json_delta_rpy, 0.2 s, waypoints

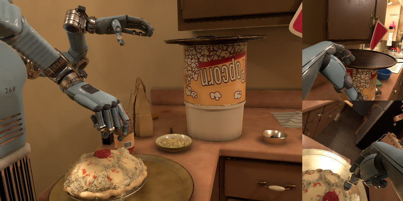R 468 11 1083, -4 7 -100, 99 -16 -5, 10, tips 17 65 129, 16 114 128, 6 70 82, -9 63 71, -21 61 63. L 415 368 1339, 68 -28 -67, -60 -74 -30, 108, tips 16 -23 126, 25 -155 127, 7 -155 127, -11 -156 122, -28 -156 103. Camera 797 -601 1332, -32 92 -23, 95 32 -5

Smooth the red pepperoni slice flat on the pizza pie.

{"right": {"position": {"x": 5.1, "y": -28.7, "z": 23.0}, "rotation": {"roll": 6.8, "pitch": -1.1, "yaw": 1.6}, "grip": 0.36, "thumb": {"thumb_x": -1.0, "thumb_y": -19.6, "thumb_z": -0.5}, "index": {"index_x": -0.6, "index_y": 21.6, "index_z": -0.5}, "middle": {"middle_x": 0.1, "middle_y": -1.1, "middle_z": -0.3}, "ring": {"ring_x": -0.2, "ring_y": -0.3, "ring_z": -0.2}, "little": {"little_x": 0.3, "little_y": 0.4, "little_z": -0.9}}, "left": {"position": {"x": -0.1, "y": -0.7, "z": 0.2}, "rotation": {"roll": 0.1, "pitch": 0.0, "yaw": 0.0}}}
